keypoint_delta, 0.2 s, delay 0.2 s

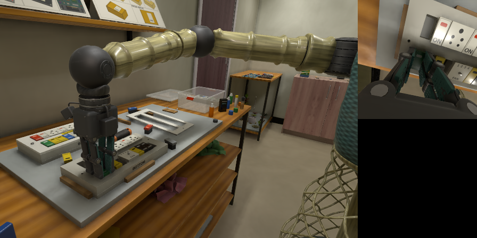R -174 288 444, 0 100 -1, 53 1 85, 19. Base. Camera 1138, 2 34 94, 100 -5 0

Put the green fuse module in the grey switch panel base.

R499500499496501494507500511
